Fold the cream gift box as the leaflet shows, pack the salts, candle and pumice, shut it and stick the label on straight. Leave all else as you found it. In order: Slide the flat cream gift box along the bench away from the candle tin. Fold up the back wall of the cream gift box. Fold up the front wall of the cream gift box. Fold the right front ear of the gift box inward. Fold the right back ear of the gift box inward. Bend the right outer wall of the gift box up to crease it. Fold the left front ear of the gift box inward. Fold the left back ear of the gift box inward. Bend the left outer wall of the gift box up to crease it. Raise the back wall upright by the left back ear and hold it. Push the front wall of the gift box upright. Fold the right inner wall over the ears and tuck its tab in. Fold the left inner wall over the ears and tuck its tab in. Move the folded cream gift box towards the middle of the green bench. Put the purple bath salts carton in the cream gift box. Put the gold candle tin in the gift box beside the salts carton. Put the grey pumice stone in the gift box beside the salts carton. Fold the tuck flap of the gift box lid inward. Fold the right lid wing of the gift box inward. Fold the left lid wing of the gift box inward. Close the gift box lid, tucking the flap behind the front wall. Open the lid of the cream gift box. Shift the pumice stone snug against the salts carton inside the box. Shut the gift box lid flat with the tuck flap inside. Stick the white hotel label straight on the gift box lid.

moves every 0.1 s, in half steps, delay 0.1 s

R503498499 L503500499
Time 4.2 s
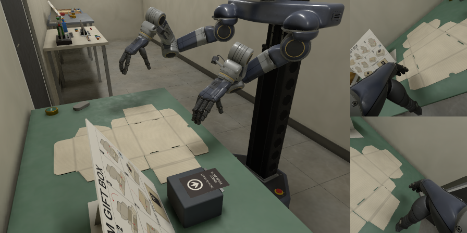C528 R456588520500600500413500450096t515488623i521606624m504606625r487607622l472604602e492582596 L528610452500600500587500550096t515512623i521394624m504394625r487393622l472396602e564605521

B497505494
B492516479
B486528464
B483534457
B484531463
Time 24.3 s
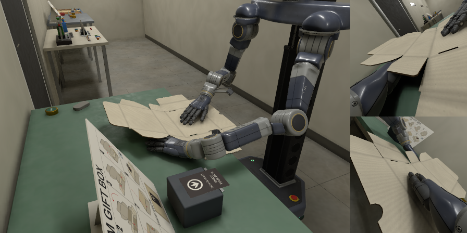C528 R524650502484596478444473422033t556604574i527646594m504657598r482647595l461622587e574627605 L492651442470591528576541449029t554396574i527356596m505347602r482355598l461379588e596612439

Rm500498501r501496505l499502496 L501488538517520497500t501500499
Rm501499499r501495506l499502495 L498480548515526500500t504501499i501501500
Rm501497501r501494507l500502495 L496468542504528511500t507502499i500500499
R503518508i501495506m501497502 L496464538497530516500t508502499i499500500
Rm501496504r501493508l500500498 L496466538493528516500
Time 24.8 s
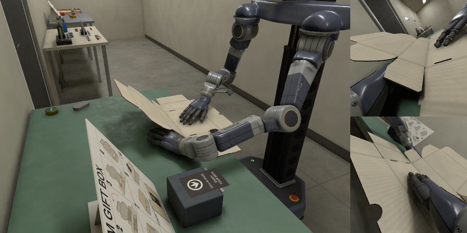C528 R524650502484596478443473422033t556604574i527646594m505656595r482648594l460623583e574627604 L492646451474587542561548437029t554396575i527356596m505347602r482355598l461379588e588607440

Ri500494507m500496505r501493508l500499502 L495468541490526513500t506501499i500500501
Rm500496505r501492508l500500501 L494474548489524510500
Ri500493507m500496506r501493507l500499502 L505478544488524503500
Ri500493508r501492508 L522482534483526494500t506502498
Rm499496506 L539488522482524492500t507502498
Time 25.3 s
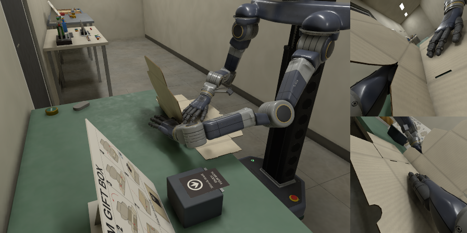C528 R524650502484596478444473422032t556604574i527645595m505655597r482646595l460623584e574627604 L491641461478589539544545422029t553395575i527356597m505347602r482355598l461379588e584604441

Ri500493508m499496506 L548494515482520492500t508502499e518502484
Rm499495506 L553504515484514493500t506501499e529512484
Rm499495506r500492508 L556514516486508492500t508503499
Rm499495507 L544516515490504493500
Ri500493508m499495507r500493508 Lt511504500
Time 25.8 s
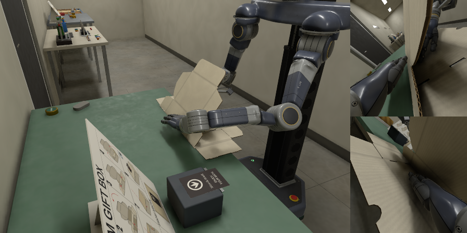C528 R524649502484596477444472422031t556604574i527644596m504655599r482645597l460623585e574627604 L505642465490596527538529412028t553395573i527356597m505347602r482355598l461379588e591607438

L505502502
Ri500493507m500493508r501493508 Lt510504501l500501500
Ri500494506m500493508 Lt510505501
Rm500493508 L487498494503500503500t510505502
Ri499493506m499493509r501493508 L463490485509498509500l499496495
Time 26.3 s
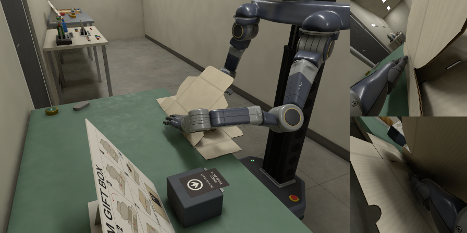C528 R524649502484596477444472422031t556604574i527643597m505655600r482645598l460623585e574627605 L505642465491596528538529412029t555395573i527356597m505347602r482355598l461382591e591607438

Rm499492509 L451488472511492509500t508504502
Rm499493507 L454494460507488508500t505503501
Ri500492508m499494507r501494506 L462500452506484507500t502502501
Rm499493507r501493507 L468502449505480504500
Rm499492508r501494506 L493498433501480498500t500500499
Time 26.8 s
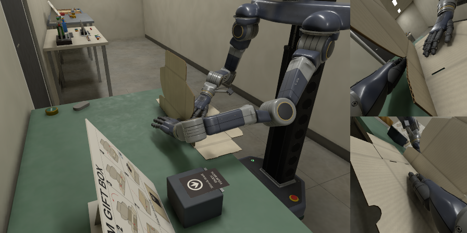C528 R524649501484596477444472422030t556604574i527642597m504655601r482645598l460623585e574627604 L493640455481592534545539420033t563400575i527356597m505347602r482355598l461380588e584602438

Rm499494507 L528492414497484492500t495497499
Rm499492509r500494506 L549486399494486489500t493496499e537488457
Ri499493508 L555484397493486486500e537482455
Rm500493507 L554484399493486486500e531478461
Ri500494507 L554486399493486486500e524474465
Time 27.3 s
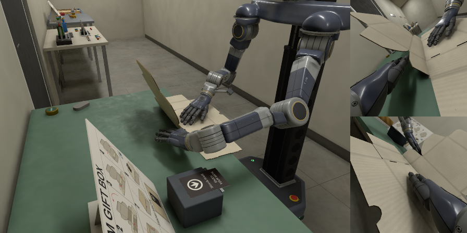C528 R524649501484596477444472422030t556604574i526643598m504654601r482644598l460623585e574627604 L503637430485595528560531427030t556396574i527356597m505347602r482355598l461379588e590598430

Ri500495506m500492508r501494506 L562476416492488479500
Rm500491509 L577460445491492472500
R502512510i500493507r501494506 L588448476491498467500
R502492510i500491508 L593442498490504465500
R502474510r501495505 L591440517491504461500
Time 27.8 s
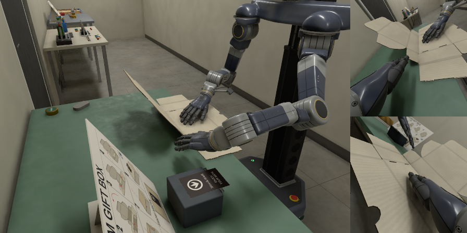C528 R524648501484596478444473422029t556604574i527642599m504653602r482643600l460623585e574627604 L524628414506598520570510430030t556396574i527356597m505347602r482355598l461379588e600594421

R503460508i500496503m499493507 L586442532492502459500e534482478
R523450526504492491500i500503497m499495504r500503497e499500493 L564458562496496465500e537480477
R555450553500480485500i500507494m500505495r499505495e488478552 L534484596500488471500e532492488
R575460573497474477500i500506494m501508493r499505495 L511504617504482477500e514514504
R584472577497472472500i500504496m501508493 L500510623505480480500
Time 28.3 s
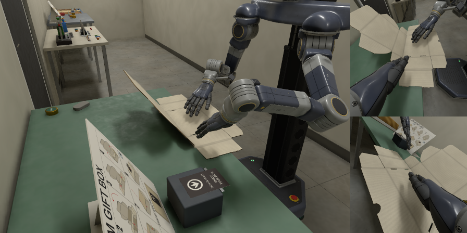C528 R534636511498598480451482415028t556604574i527642599m504650605r482644599l460623585e572625610 L541618433537591518574483434030t556396574i527356597m505347602r482355598l461379588e611592416

R588482572497472468500 L496510621505480480500
R590490569497472463500t500500501 L495510618506480483500
R591496567497472463500e506416599 L492516615507480485500e482528525
R589502566497472463500e489390603 L483524611508482488500e478526525
R587516561498476464500e483384587 L473528609510486491500e471526531
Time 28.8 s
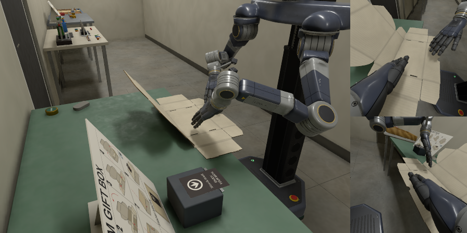C528 R559633529533592481471491405030t556604575i527644597m505654602r482644598l460623585e573604636 L539622465546583530581474447030t556396574i527356597m505347602r482355598l461379588e606601423

R582534552499480467500e481396562 L468532606512486492500e467528535
R558534537499486478500e483430534 L476526577509490495500
R525518518e492470514 L492512533
R507504503502500496500
hold
